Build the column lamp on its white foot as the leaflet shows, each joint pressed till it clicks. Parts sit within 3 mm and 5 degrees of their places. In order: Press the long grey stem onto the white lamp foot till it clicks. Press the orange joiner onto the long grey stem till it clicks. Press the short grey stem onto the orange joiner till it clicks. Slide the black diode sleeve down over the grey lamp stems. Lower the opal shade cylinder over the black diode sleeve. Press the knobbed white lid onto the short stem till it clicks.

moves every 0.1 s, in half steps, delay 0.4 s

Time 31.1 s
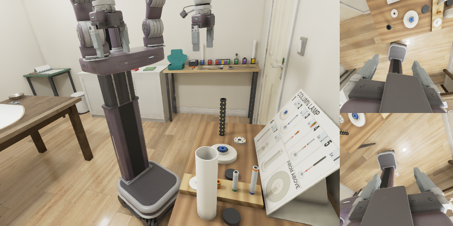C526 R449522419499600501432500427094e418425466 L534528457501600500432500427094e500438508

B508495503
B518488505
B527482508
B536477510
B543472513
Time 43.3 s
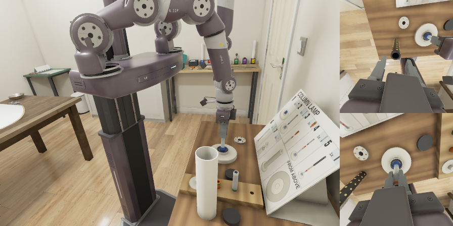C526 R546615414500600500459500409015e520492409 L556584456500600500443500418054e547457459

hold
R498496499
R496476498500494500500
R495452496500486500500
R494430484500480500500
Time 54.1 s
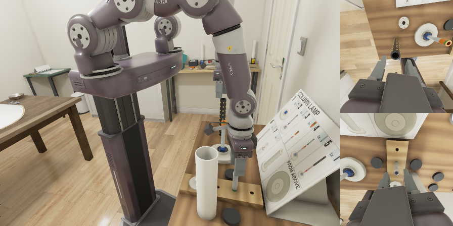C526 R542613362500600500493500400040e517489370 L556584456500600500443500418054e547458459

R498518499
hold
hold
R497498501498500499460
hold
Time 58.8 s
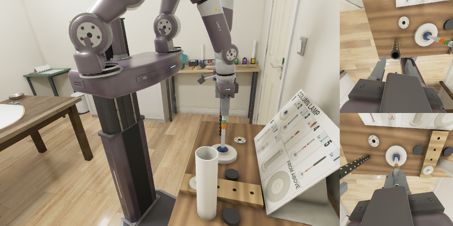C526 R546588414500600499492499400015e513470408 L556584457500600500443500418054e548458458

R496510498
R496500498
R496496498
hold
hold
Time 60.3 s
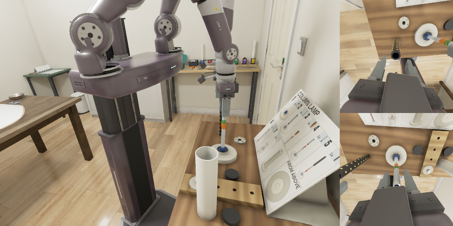C526 R546588414500600500493500400040e512469407 L556584456500600500443500418054e547458458

R469434446 L497548501
R456450425 L496534498501500498460
R438468420 L494518498501500498460
R424478423500500500506 L496504500500500500464
R417482428 L497502501
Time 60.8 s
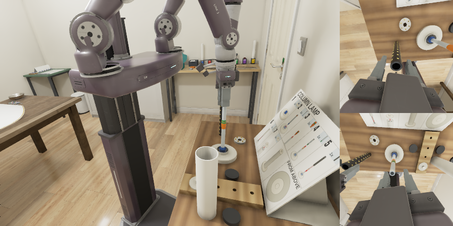C526 R543573408500600500493500400040e505456402 L559596456500600500443500418054e556469456

R414482431
R410482434
R410482436
R409482438
R409482438 L497498501
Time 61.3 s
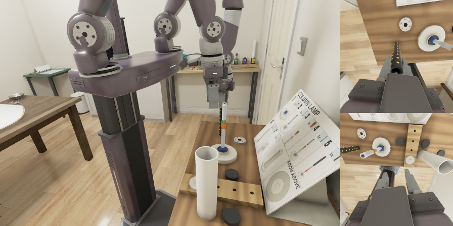C526 R525566389501600501493501400046e495445390 L559598456500600500443500418029e557471456

R408482440497500503500 L497482501
R406482439 L496458498
R404482440e426484475 L493432491e476434494
R402482439e416490484 L491414479e466420488
R402482439e422490489 L489402469e447410487
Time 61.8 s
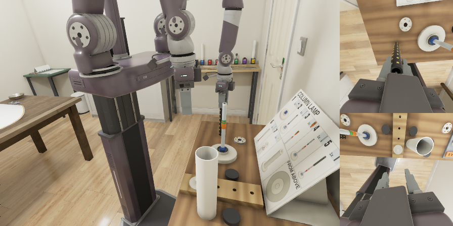C526 R504562374501600501493501400046e483439382 L559598456500600500443500418029e557471456

R404480440 L489394463
R407482444 L488392460
R411484448 L488394460
R427486456 L487394458
R448490469 L487396453
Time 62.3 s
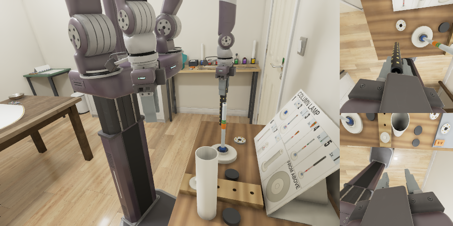C526 R478556357502600501493501400046e460433375 L557574450500600500443500418029e544449454

R469494485 L485398448
L483402441
L481412431
L479424422
L476446416
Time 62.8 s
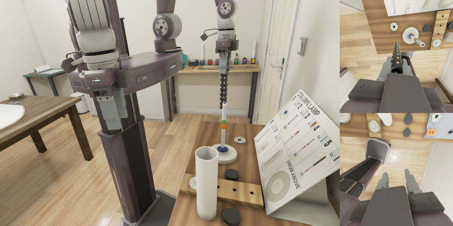C526 R462553348501600501493501400046e451432374 L553546438500600501443501418029e520431457

L476468418
L483494443
L491512470
L496514490
L498506499
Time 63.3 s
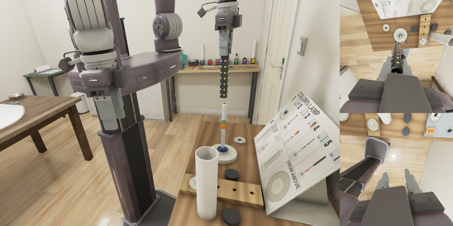C526 R462553348501600500493500400046e452432374 L548530420500600501443501418029e511428458

hold
hold
hold
hold
hold
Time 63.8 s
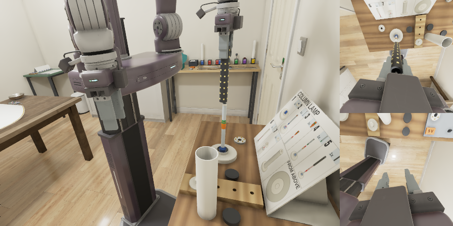C526 R462553348501600500493500400046e452432374 L546531414500600500443500418029e512429453

hold
hold
R503500503 L500500504
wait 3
L506500502
L509504504501500498500
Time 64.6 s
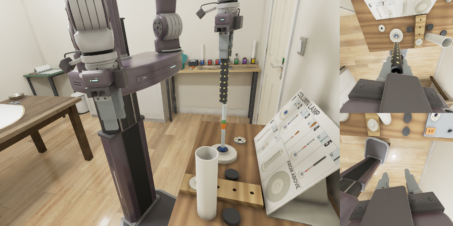C526 R462554348501600500493500400046e452432374 L546531414500600500443500418029e512429453

R500498500 L507506503
L505506504
L501510503
L499518502
L499522502
L499522502
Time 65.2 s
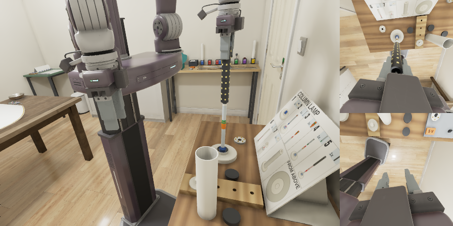C526 R462554348501600500493500400046e452432374 L548533415500600500443501418029e514429453

L499526502
L498534504
L498546504
L499554502
L499546502
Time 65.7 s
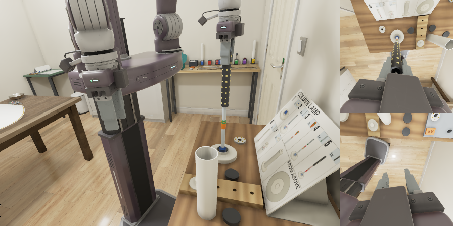C526 R462554348501600500493500400046e452432374 L548537415500600500443501418029e516431450

L501530503
L499518502
L499508502
L498502504
L499500502
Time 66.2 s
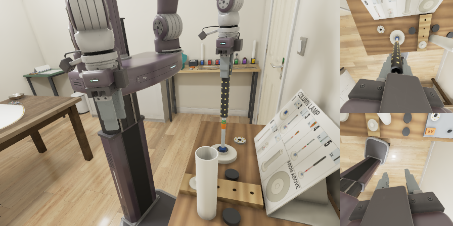C526 R462554348501600500493500400046e452432374 L548550415500600500443500418029e522436443

L499500502
hold
hold
L497504501
L496510498
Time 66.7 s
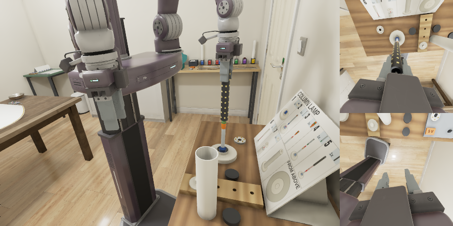C526 R462554348501600500493500400046e452432374 L548552415500600500443500418029e523437442

L496512498
L498512499
L499508502
hold
hold
hold
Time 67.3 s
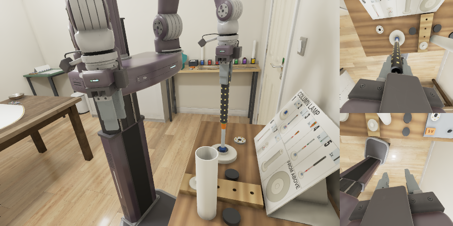C526 R462554348501600500493500400046e452432374 L548555414500600501443501418029e524438441

L499506502
L499514502
L499518502
L500516500
L499510502
hold
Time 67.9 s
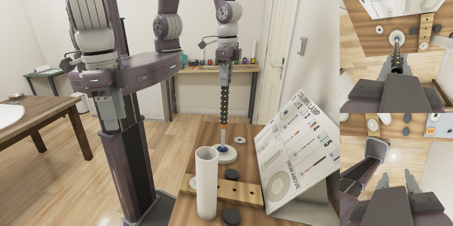C526 R462554348501600500493500400046e452432374 L548557414500600500443500418029e525439439

hold
hold
L499522502
L499548502
L499572502
L499584502
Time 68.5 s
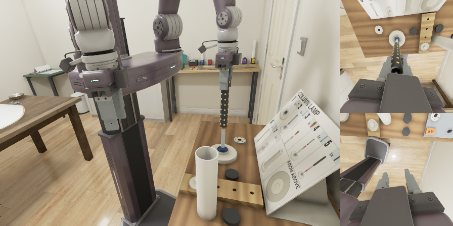C526 R462554348501600500493500400046e452432374 L548560414500600500443500418029e526441438

L499588502
Re499500502 L498582504e540568456
L498562504
L499540502
L499520502
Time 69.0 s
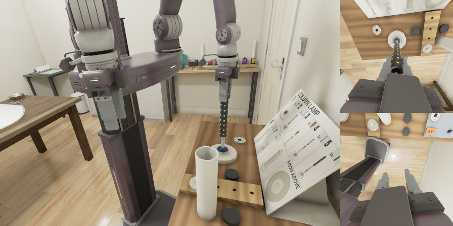C526 R462554348501600500493500400046e452432374 L548576414500600501443501418029e535455428

hold
hold
hold
L498504504500500500525
hold
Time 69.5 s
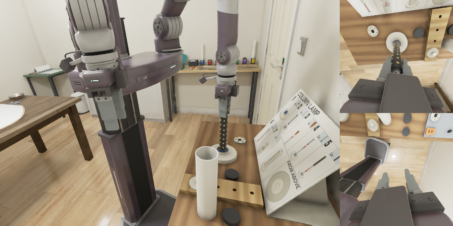C526 R462554348501600500493500400046e452432374 L548588414500600500443500418029e540463423

L499500502
hold
L499494502
L499480502
L498458499
